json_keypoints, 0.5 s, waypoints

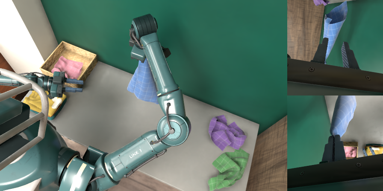R 507 -207 1216, 26 9 -96, -96 -4 -26, 2. L 404 49 972, 41 -90 -17, 91 41 0, 31. Base. Camera -14 -397 1911, 46 15 -88, 39 -92 5
{"right": {"points": [476.0, -218.7, 1331.4, 517.2, -206.9, 1218.8, 496.3, -207.7, 1213.1]}, "left": {"points": [354.7, 156.5, 992.0, 426.8, 59.2, 972.1, 380.5, 38.2, 971.9]}, "base": [0.0, 0.0, 0.000]}

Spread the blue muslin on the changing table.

{"right": {"points": [476.1, -219.1, 1331.4, 516.5, -206.9, 1218.6, 497.2, -207.7, 1213.4]}, "left": {"points": [356.2, 156.9, 992.0, 427.1, 58.8, 972.2, 380.6, 38.4, 972.0]}, "base": [-0.1, -0.1, 0.000]}
